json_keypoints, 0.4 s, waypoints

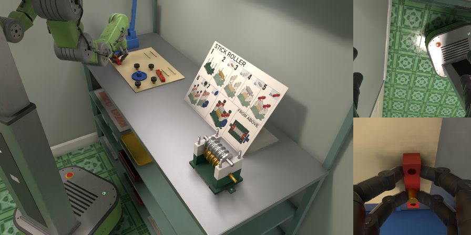R 583 39 35, 18 31 -93, -85 52 0, 14, tips 19 -14 146, 18 15 146, -18 12 146, -18 -11 146. L 418 258 183, 0 0 -100, -38 -92 0, 126, tips 18 74 147, 18 -74 147, -18 -74 147, -18 74 147. Base. Camera -535 -936 809, 68 36 -63, 48 -88 2
{"right": {"points": [561.3, 1.7, 146.6, 597.8, 30.1, 34.6, 569.2, 47.6, 34.7], "thumb": [18.5, -14.5, 145.7], "index": [18.4, 15.1, 145.7], "middle": [-18.4, 12.2, 145.9], "ring": [-18.4, -11.4, 145.9]}, "left": {"points": [418.6, 258.0, 302.8, 390.4, 190.4, 182.9, 446.3, 325.4, 182.7], "thumb": [18.4, 74.0, 146.6], "index": [18.4, -74.1, 146.5], "middle": [-18.4, -74.1, 146.5], "ring": [-18.4, 74.1, 146.5]}, "base": [0.0, 0.0, 0.000]}

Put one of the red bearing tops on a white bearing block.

{"right": {"points": [561.6, 1.5, 159.7, 592.4, 33.5, 47.8, 575.4, 43.9, 47.8], "thumb": [18.5, 17.7, 125.7], "index": [18.4, -29.5, 113.8], "middle": [-18.4, -31.5, 112.1], "ring": [-18.4, 33.0, 111.2]}, "left": {"points": [418.5, 257.7, 302.9, 390.3, 190.4, 182.9, 446.2, 325.4, 182.9]}, "base": [-0.2, -0.1, 0.000]}
